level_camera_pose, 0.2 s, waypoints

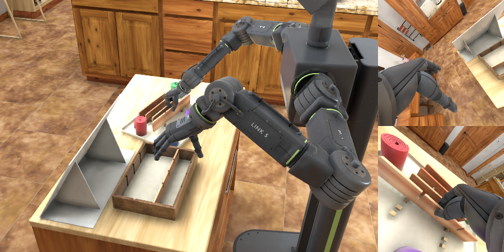R -63 994 1558, 0 100 0, -86 0 51, 2, tips 12 33 105, 17 47 106, 3 47 106, -8 34 55, -18 33 50. L -15 617 771, 0 100 -1, 100 0 -9, 81, tips 13 10 103, 18 -89 104, 3 -90 105, -11 -90 102, -24 -88 86. Base. Camera 1809, 1 57 82, 100 -1 0
R484748640500600500414500551002t500500500i500500500m500500500r500500500l500500500 L496654443500600499600500491081t500500500i500500500m500500500r500500500l500500500 B500500500

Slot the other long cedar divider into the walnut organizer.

R484738639500600500414500551001t501510497i500493498m500497498l500500499
